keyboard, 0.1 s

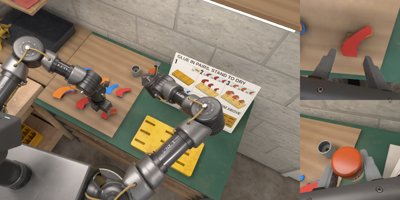R 21 957 625, -3 64 76, 100 0 4, 39. L -229 1034 452, 0 100 0, 82 0 -57, 52. Base. Camera 1116, 1 90 44, 100 -1 0

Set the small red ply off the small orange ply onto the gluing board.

R> x10 L> f11
